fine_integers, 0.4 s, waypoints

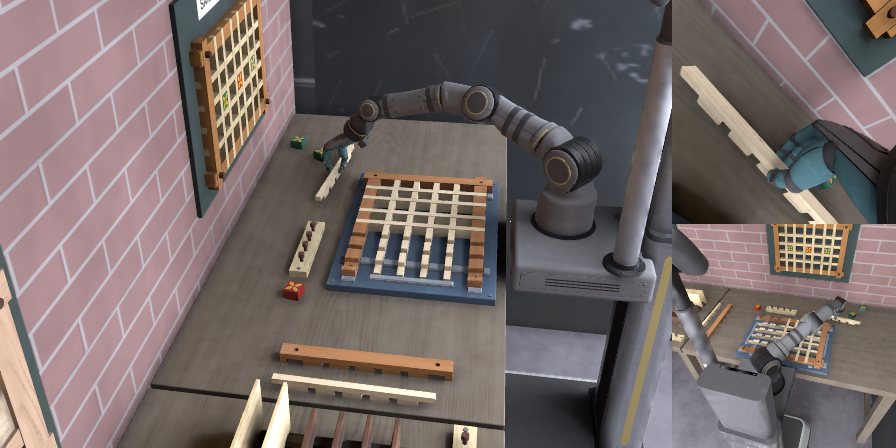R 657 -253 6, 0 0 -100, 100 -8 0, 12, tips 12 26 105, 18 51 106, 3 51 105. Base. Camera 275 1659 1072, 17 -83 -54, -98 -18 -2
65692,-25254,646,23095,21272,-33,1202,1245,2640,10469,1755,5132,10566,312,5072,10550,0,0,0

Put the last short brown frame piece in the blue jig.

65312,-24771,6945,22915,21569,11,0,1245,2958,10393,1748,5038,10539,326,4964,10539,5,-1,0
